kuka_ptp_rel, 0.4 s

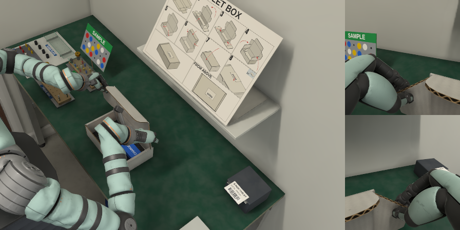R joints 35 37 -42 122 42 -118 158, 493 -149 178, 46 35 -81, 63 -78 2, 0, tips 10 35 103, 17 42 105, 2 46 105. L joints 43 40 -51 120 46 -118 166, 495 128 177, 45 -36 -81, -65 -76 -2, 0, tips 11 -34 103, 18 -42 105, 4 -45 106. Torso joints 294. Base. Camera 11 -763 1216, 45 47 -76, 77 -63 6

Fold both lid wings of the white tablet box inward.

R: PTP_REL {A1 -6.27, A2 -11.19, A3 2.86, A4 -0.72, A5 -13.14, A6 -4.97, A7 3.34}
L: PTP_REL {A1 -7.70, A2 -11.02, A3 4.53, A4 -1.01, A5 -11.62, A6 -7.26, A7 4.28}
L: SET_index({index_x 0.4, index_y 1.2, index_z -1.4})
L: SET_middle({middle_x 0.6, middle_y -0.7, middle_z 1.0})
